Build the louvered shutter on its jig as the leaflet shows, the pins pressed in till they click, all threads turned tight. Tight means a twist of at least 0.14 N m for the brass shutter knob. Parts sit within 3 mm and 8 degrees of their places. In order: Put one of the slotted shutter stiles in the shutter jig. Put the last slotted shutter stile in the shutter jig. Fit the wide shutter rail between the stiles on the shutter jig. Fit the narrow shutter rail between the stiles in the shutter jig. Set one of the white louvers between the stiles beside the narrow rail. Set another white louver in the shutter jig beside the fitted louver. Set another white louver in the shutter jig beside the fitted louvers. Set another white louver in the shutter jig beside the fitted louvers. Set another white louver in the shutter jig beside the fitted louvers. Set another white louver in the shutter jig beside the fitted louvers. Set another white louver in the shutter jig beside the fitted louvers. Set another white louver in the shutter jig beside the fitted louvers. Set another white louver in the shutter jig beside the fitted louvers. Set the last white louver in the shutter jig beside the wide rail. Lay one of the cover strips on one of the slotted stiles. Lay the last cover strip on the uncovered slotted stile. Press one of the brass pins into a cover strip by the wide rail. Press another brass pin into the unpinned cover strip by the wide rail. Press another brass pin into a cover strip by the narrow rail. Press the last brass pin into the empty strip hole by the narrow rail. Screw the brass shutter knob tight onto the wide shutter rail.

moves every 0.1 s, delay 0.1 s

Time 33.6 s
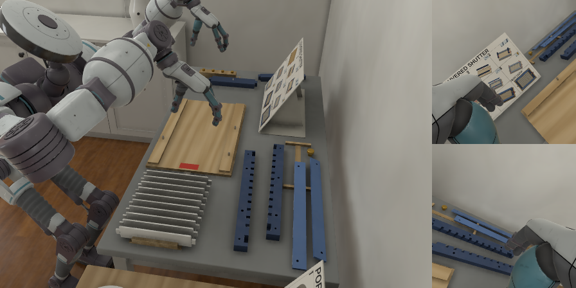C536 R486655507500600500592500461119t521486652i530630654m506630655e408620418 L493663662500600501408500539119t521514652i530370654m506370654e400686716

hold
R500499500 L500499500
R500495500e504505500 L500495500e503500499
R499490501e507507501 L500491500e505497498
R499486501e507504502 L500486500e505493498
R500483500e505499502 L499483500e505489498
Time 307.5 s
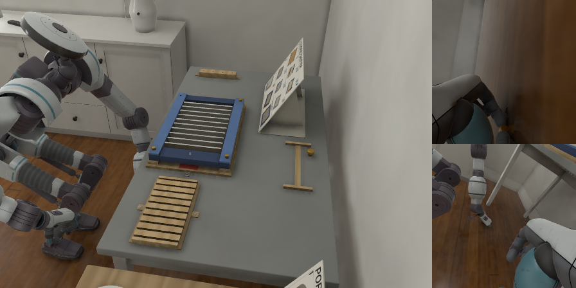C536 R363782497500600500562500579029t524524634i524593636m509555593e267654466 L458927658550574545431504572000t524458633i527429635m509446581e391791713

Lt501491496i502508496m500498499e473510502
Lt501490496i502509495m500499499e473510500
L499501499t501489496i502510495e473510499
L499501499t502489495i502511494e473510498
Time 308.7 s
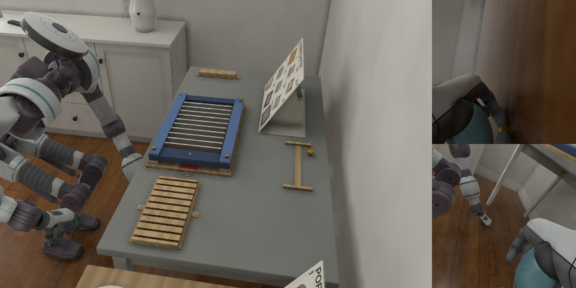C536 R363782497500600500562500579029t524524634i524593636m509555593e267654466 L458927659550574545430504572001t524458633i528429636m509444579e359803710

L499501498e476508482
Le476508480
Le477508479
L499498498e481505484
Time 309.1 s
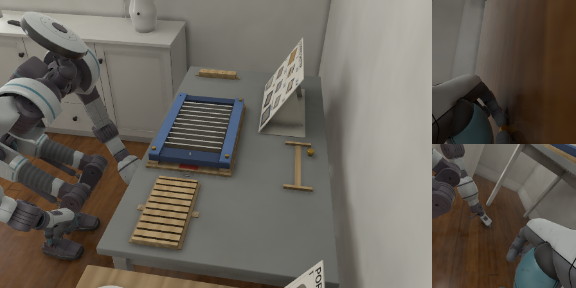C536 R363782497500600500562500579029t524524634i524593636m509555593e267654466 L458927659550574545431504572001t524458633i528429635m509444579e349806703

L500494499e488502494
L501490499t501490496i501509495
L501489499t501494497i501506497
L500484499t501495498i501505498
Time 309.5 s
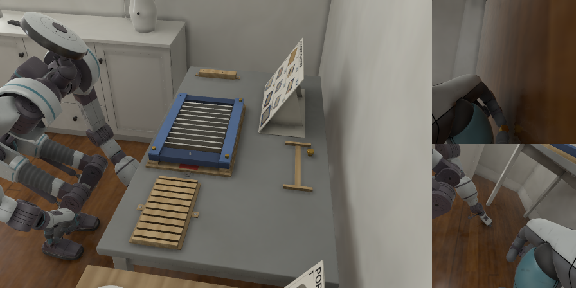C536 R363782497500600500562500579029t524524634i524593636m509555593e267654466 L458926659550574545431504572001t524458633i528429636m509444579e343807700

L500475500
L500462501
L498452502i500505497
L496446505498499502500t501494497i500506496e494482545
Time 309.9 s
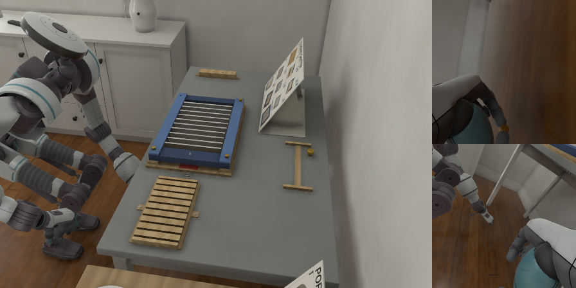C536 R363782497500600500562500579029t524524634i524593636m509555593e267654466 L458917659550574545431503572001t524458633i528429636m509444579e339805706

L494444506495497504500t501493497i501507496e501478551
L492443508491496508500t501491496i501508496
L489444510488495512500i502509495
L487446512485494515500t501489495i502510495
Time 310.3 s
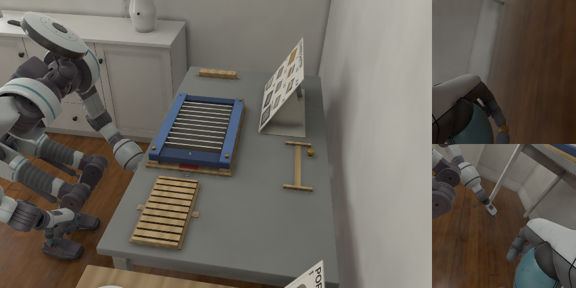C536 R363782497500600500562500579029t524524634i524593636m509555593e267654466 L455892661544580541428504569001t524458633i527429635m509444579e339796727

L485450513482493516500
L484452515481492517500t502488495i502511494
L482453516480492517500e516450554
L482453517479492516500
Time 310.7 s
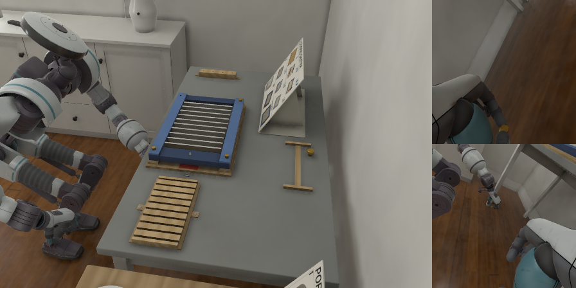C536 R363782497500600500562500579029t524524634i524593636m509555593e267654466 L448872665522595523422503562001t524458633i527429636m509444579e344781749

L481454518479492516500
L481455519478492515500
L481455519478492514500
L480456519477492514500
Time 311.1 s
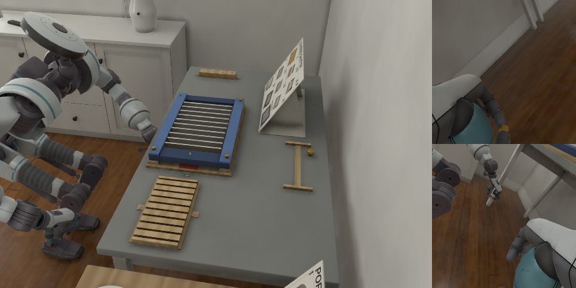C536 R363782497500600500562500579029t524524634i524593636m509555593e267654466 L438853670500600496415502553001t525458634i527429636m509444579e348757769

L480456519477492514500
L481459519478492512500
L482462517479493511500
L483463516480493510500
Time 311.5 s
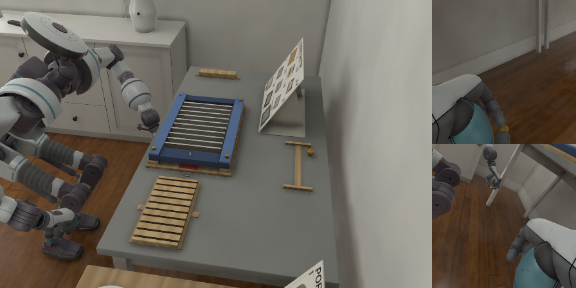C536 R363782497500600500562500579029t524524634i524593636m509555593e267654466 L429835676484592465410501543001t525458634i527429636m509444579e354726783

L482461517480493509500
Re499500500 L478458517481494508500e543420497
L476454517484495506500
L477452517487496505500
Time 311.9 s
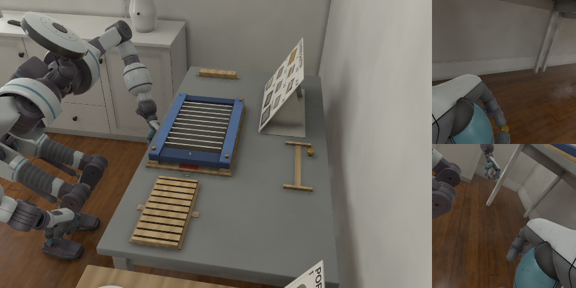C536 R363782497500600500562500579029t524524634i524593636m509555593e266654466 L421819680478577440406500535001t525458634i527429636m509444579e370693785

L479459514491497503500
L484467511495499502500
L491480506
L497492503
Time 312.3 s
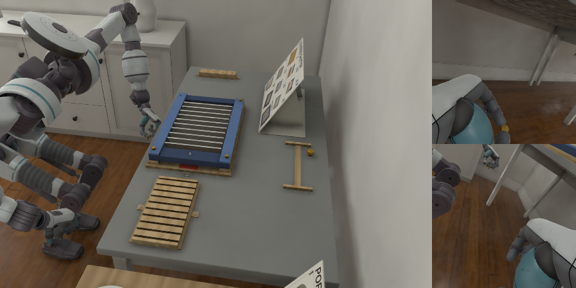C536 R363782497500600500562500579029t524524634i524593636m509555593e266654466 L413803685478568430405500531001t525458634i527429636m509444579e380668780

L499500501
hold
hold
hold
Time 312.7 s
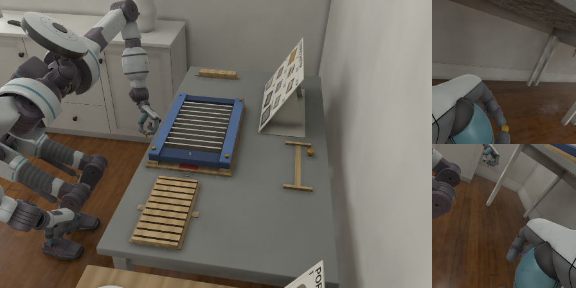C536 R363782497500600500562500579029t524524634i524593636m509555593e266654466 L411800686477567430405500531001t525458634i527429636m509444579e382665779

R500499500 L500499500
R500497500e499498500 L500497500e498498501
R500493500e498495499 L500493500e495495502
R500489500e498492498 L500489500e493492503
R500486500e497489498 L500486500e492490503
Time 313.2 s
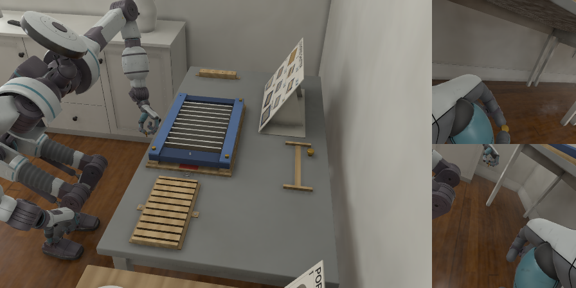C536 R363781497500600500562500579029t524524634i524593636m509555593e266653466 L411798686477567430405500531001t525458634i527429636m509444579e381664779

R500484500e497487498 L500483500t501490495i502510495e491487504
R500480500e497484498 L500480500t500493497i501507497e490484503
R500477500e496481498 L500477500t500495497i501506497e491481503
R500474500e495480499 L500475500e491478502
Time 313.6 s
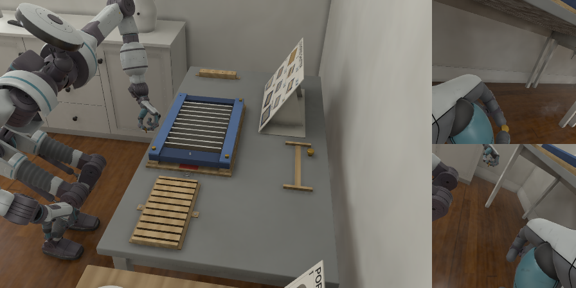C536 R363774497500600500562500579029t524524634i524593636m509555593e265648465 L411791686477567430405500531001t524458634i527429636m509444579e377658781

R501474500e495480499 L500474500e492477502
R501476500e497480499 L501476500t501494498e492479502
R500481500e498483498 L501480500e493483502
R500484500e498485498 L500483500e494487503
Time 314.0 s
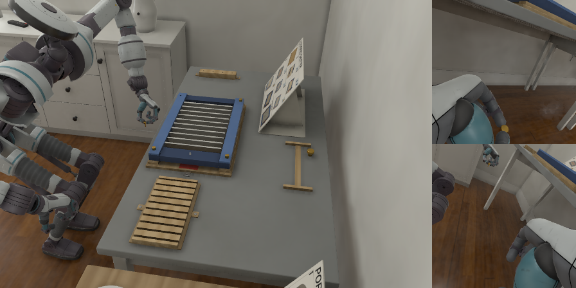C536 R363763497500600500562500579029t524524634i524593636m509555593e263640465 L411781686477567430405500531001t524458633i527429636m509444579e374649781

R500483500500500499500e498485498 L500483500e494486502
R500481500e498483498 L500481500e494484502
R500479500e498481498 L500479500500500499500e494482502
R500478500e498481498 L500478500e494481502
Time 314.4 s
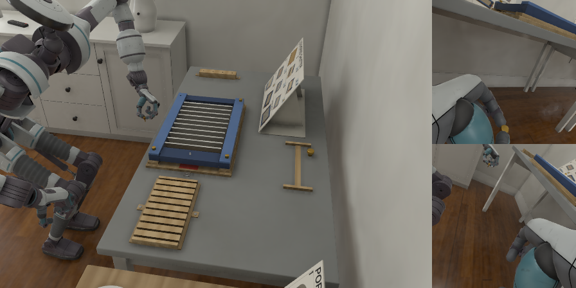C536 R363756497500600500562500579029t524524634i524593636m509555593e262633464 L412773686477567430405500531001t524458634i527429636m509444579e371643782

R500477500e498480498 L500477500e493481502
R500477500e498480498 L500477500e493480502
R500476500e499480499 L500476500e494479501
R501478500e499481499 L500478500e495480501
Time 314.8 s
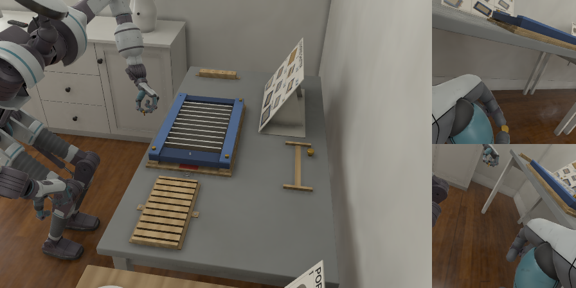C536 R363746497501600500562500579029t524524634i524593636m509555593e261625463 L412764686477567430405501531001t524458634i527429636m509444579e368635783

R500479500e499483499 L501479500e496481501
R500478500e498482499 L500478500e496480501
R500476500e498480499 L500476500e496478501
R501477500e499480499 L500477500e495480501
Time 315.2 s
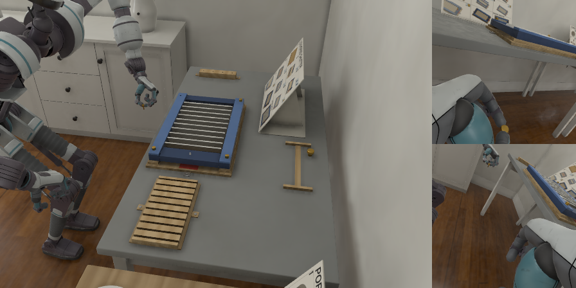C536 R363737497500600500562500579029t524524634i524593636m509555593e260617463 L412754686477567430405501531001t524458634i527429636m509444579e366626784

R501478500e499482499 L500478500e496481501
R500478500e498481499 L500477500e496480501
R500476499e497479500 L501476500e496478501
R500477499e498480500 L501477500e496480501
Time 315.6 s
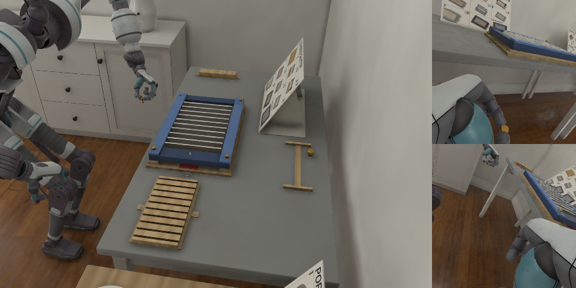C536 R363727497501600500562500579029t524524634i524593636m509555593e259609463 L412745686477567430405501531001t524458634i527429636m509444579e364617784

R500478500e498482499 L500478500e496481501
R500478500e498481499 L500477500e496480501
R500476500e498480499 L501476500e495479501
R500477500e499480499 L500478500e495481502
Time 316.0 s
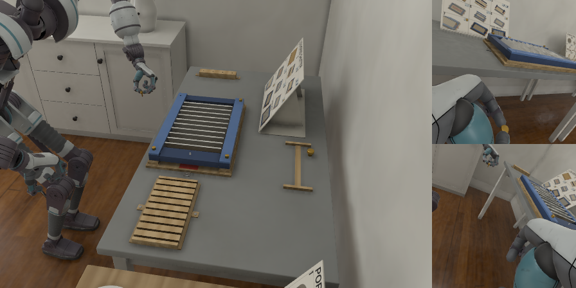C536 R363718497501600500562500579029t524524634i524593636m509555593e258601463 L412735686478567430405501531001t524458634i527429636m509444579e362609785

R501477500e498481498 L500478500e495481502
R501476500e498480498 L500476500e494480502
R500476500e498479498 L500475500e493480502
R500476500e497479498 L500475500499500500500e492480502
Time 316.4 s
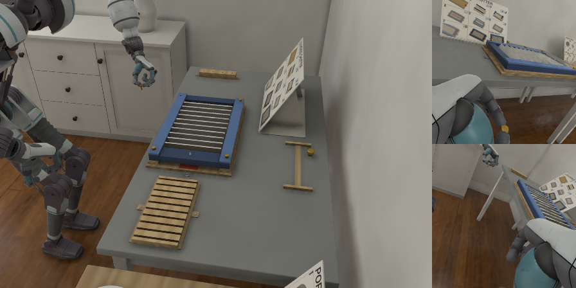C536 R364708496501600500562500579029t524524634i524593636m509555593e257593462 L412726686478567430405501531001t524458634i527429636m509444579e360601785

R500477500e497481498 L500477500e492482502
R500478500e497482498 L500479500e492484502
R501479500e497483498 L501479500e492484502
R501482500e498485497 L500481500e492486502
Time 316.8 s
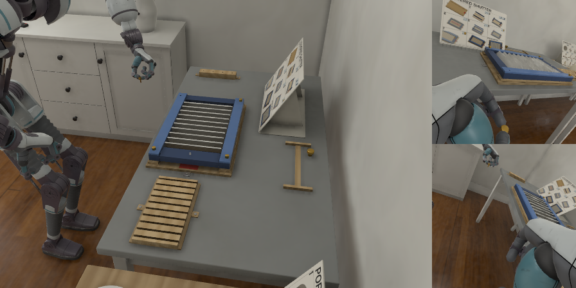C536 R363698496501600500562500579029t524524634i524593636m509555593e256585461 L412716686478567429405501531001t524458634i527429636m509444579e357593786

R500482500e498485497 L500481500e491487503
R500481500500500499500e497484497 L500481500e489487503
R500479501e497484497 L500480500e488488503
R499480501500500500500e497485496 L499481500e487489504
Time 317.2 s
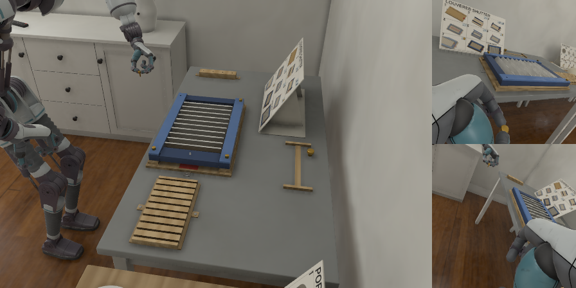C536 R364691496501600500562499579029t524524634i524593636m509555593e256578460 L412708686478567429405501531001t524458634i527429636m509444579e353588787

R499482500e498487495 L499483500e483494504
R499486499500500501500e499490495 L498486500e481498505
R499491501e500493496 L498491501501500501500e485499503
R499495501e501495498 L498495501e492499502
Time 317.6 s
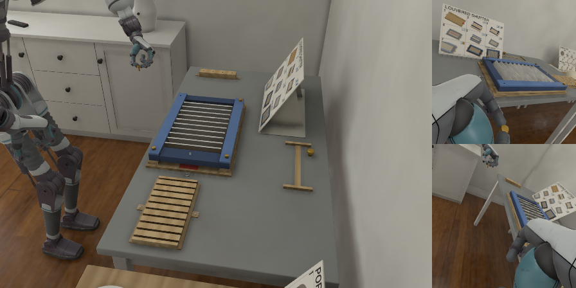C536 R363683497501600500562499579029t524524634i524593636m509555593e254573458 L412701686478567429405502531001t524458634i527429636m509444579e346585789

R499497500500500501500e501496499 Le497499501
L500499500
L501499500500500500500
R500499500
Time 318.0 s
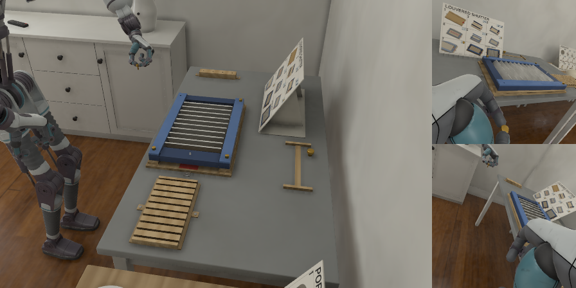C536 R363682497500600500562500579029t524524634i524593636m509555593e255572458 L411700686477567429405500531001t524458634i527429636m509444579e344585790

hold
hold
R503500503 L503499497500501500500
R505500506 L505499495
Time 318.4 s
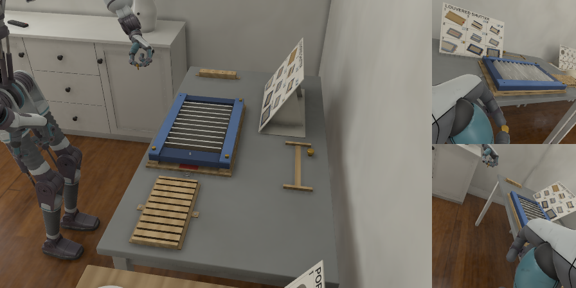C536 R363682497500600500562500579029t524524634i524593636m509555593e255572458 L411700686477567429405500531001t524458634i527429636m509444579e344585790

R507500508 L507500495e496511501
R507500508 L507499493e492516502
R506500508 L506499493e488521502
R506500508 L507499495500500500500e486523502
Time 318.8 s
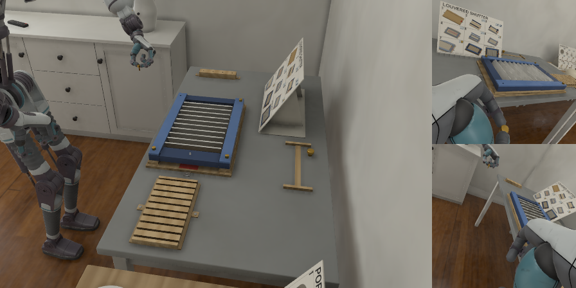C536 R365683499499600500562500579029t524524634i524593636m509555593e257573457 L413700684476567430405500532001t524458634i527429636m509444579e342590790

R506500507 L508500498e486521503
R506501508 L507501498501499500500e489518501
R507501508 L507501496
R508501509 L509499492
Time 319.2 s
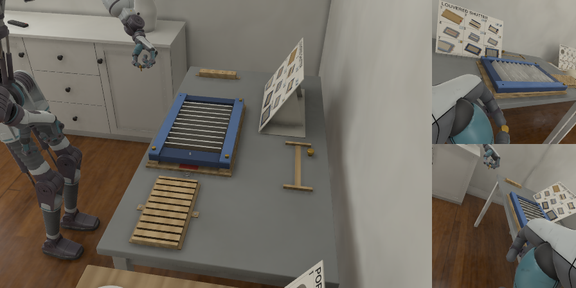C536 R367683503499600500562500579029t524524634i524593636m509555593e260575456 L416700683476567430405499531001t524458634i527429636m509444579e337598791

R509502511 L511500490
R511502514 L512501489
R513501516 L513500490
R513501516 L512500490
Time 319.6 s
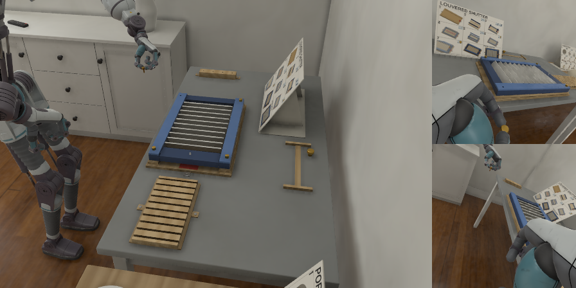C536 R371684507499600500562500579029t524524634i524593636m509555593e264577454 L420700679477567429405500531001t524458634i527429636m509444579e337605790

R513502516 L512500490
R513502516 L513500490
R514502518 L515500489
R515503519 L515500489500501500500
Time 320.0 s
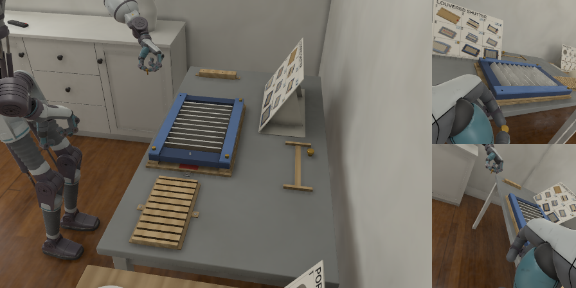C536 R376685513499600500562500579029t524524634i524593636m509555593e270582452 L424700675477567429405500531001t524458634i527429636m509444579e339611789

R516503520 L515501488
R516503519 L515500489e514508495
R514502518 L514500489e518501495
R512502516 L513499490e519496496
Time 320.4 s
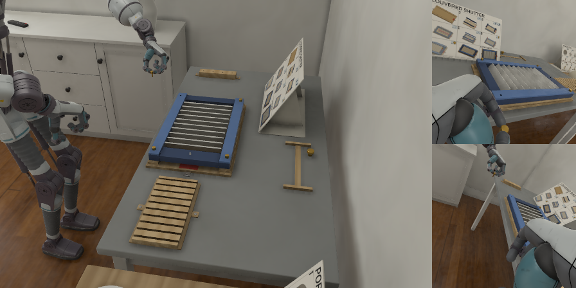C536 R383686521499600500562500579029t524524634i524593636m509555593e278589451 L431701670476567429405500532001t524458634i527429636m509444579e344617786

R512501515 L513499490e520495495
R512503515 L511501490501500499500t502494498e519496495
R513502516 L513500490e518496495
R513502517 L513500490e518497494
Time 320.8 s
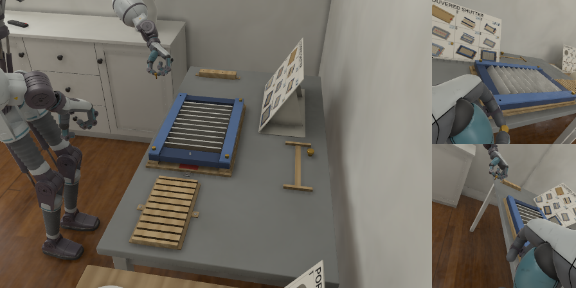C536 R388687528499600500562500579029t524524634i524593636m509555593e285594450 L436701666477567430405500531001t524458634i527429636m509444579e352616784

R515503519 L515500489e521497492
R518503522 L517500487e524496491
R520504524 L519501486e526497490
R523504528 L522501483e529497487
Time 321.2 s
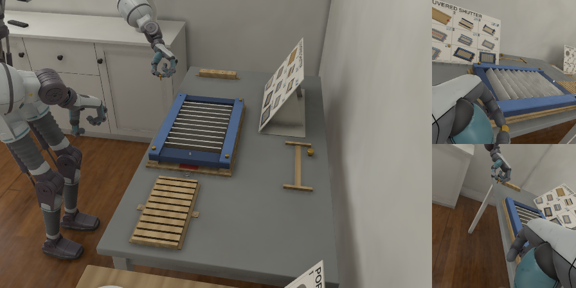C536 R395688536499600500562500579029t524524634i524593636m509555593e294601451 L442701661477567430405501531001t525458634i527429636m509444579e360615781

R529505536 L529501479e535497483
R534506543 L534502475e540499478
R535509546499500500500 L534509473501500500500t500494497
R537506545 L531510476
